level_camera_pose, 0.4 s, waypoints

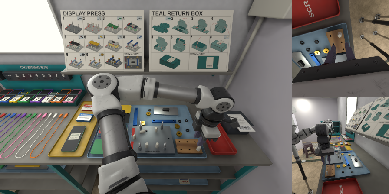R 230 460 288, -2 100 0, -2 0 -100, 29. Base. Head 0 38. Camera 563, 0 62 79, 100 0 0
R557615322498600500498500400029 B500500500 E500500

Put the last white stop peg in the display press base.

R562622321500600500500500400029
